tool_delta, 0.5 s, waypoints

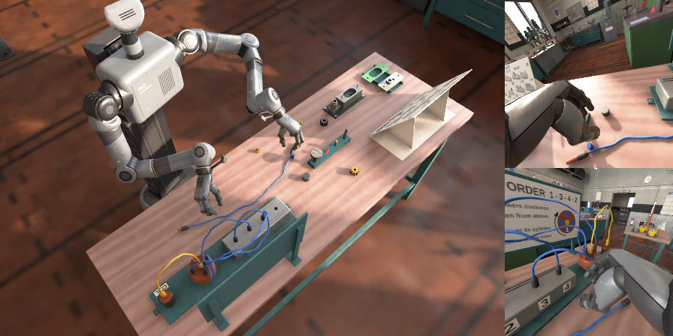R -176 1288 670, 41 83 -38, -44 -19 -88, 33, tips 17 22 124, 26 72 124, 6 72 124, -13 40 67. L 122 1265 949, -2 96 -28, -94 8 32, 32, tips 17 -23 124, 26 -71 125, 6 -71 125, -13 -41 67. Base. Camera 2282, -2 83 55, 100 3 0

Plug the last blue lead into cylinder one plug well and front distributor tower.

R445543479504451458499t500500500i500500500r500501500 L452501512504455503501t500500500i500500500m500500500r500500499 B500500500
